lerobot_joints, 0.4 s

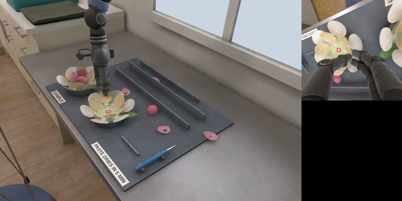R joints 78 50 -120 121 -73 -21 112, 454 -342 92, -15 -17 -97, 63 74 -23, 0, tips 0 -11 177, 15 9 178, -15 7 178. Torso joints 921. Base. Camera -132 -900 634, 69 41 -60, 53 -85 3
{"j1.pos": 78.4, "j2.pos": 50.0, "j3.pos": -120.2, "j4.pos": 121.2, "j5.pos": -72.5, "j6.pos": -21.5, "j7.pos": 112.2, "grip.pos": 0, "thumb_x.pos": 0.0, "thumb_y.pos": -10.8, "thumb_z.pos": 176.9, "index_x.pos": 15.2, "index_y.pos": 8.7, "index_z.pos": 178.3, "middle_x.pos": -15.2, "middle_y.pos": 7.1, "middle_z.pos": 178.2, "t1.pos": 921.1, "forward.pos": 0.0, "left.pos": 0.0, "turn_left.pos": 0.0}

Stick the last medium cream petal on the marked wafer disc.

{"j1.pos": 77.7, "j2.pos": 49.8, "j3.pos": -120.3, "j4.pos": 120.4, "j5.pos": -72.0, "j6.pos": -22.2, "j7.pos": 112.0, "grip.pos": 0, "thumb_x.pos": 0.0, "thumb_y.pos": -7.6, "thumb_z.pos": 175.7, "index_x.pos": 15.2, "index_y.pos": 5.9, "index_z.pos": 177.4, "middle_x.pos": -15.2, "middle_y.pos": 4.3, "middle_z.pos": 176.6, "t1.pos": 921.2, "forward.pos": 0.0, "left.pos": 0.0, "turn_left.pos": 0.0}
